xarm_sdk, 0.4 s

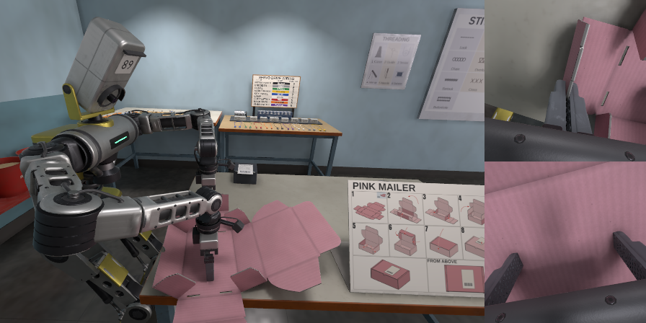R 449 -229 15, 1 0 -100, 16 -99 0, 110. L 416 -16 88, 0 3 -100, 16 -99 -3, 2. Base. Camera 533 -716 541, 0 92 -39, 100 1 4
right.set_servo_cartesian([448.9, -228.7, 14.8, 180.0, -0.5, 9.0])
right.set_gripper_position(849)
left.set_servo_cartesian([415.7, -15.6, 88.2, -178.2, -0.3, 8.9])
left.set_gripper_position(17)
base.move(0.0, 0.0, 0.0)

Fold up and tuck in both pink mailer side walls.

right.set_servo_cartesian([448.5, -229.4, 2.9, 179.9, -0.2, 8.8])
right.set_gripper_position(850)
left.set_servo_cartesian([416.1, -9.9, 101.5, -191.1, -0.3, 9.0])
left.set_gripper_position(1)
base.move(-0.2, 0.0, 0.0)
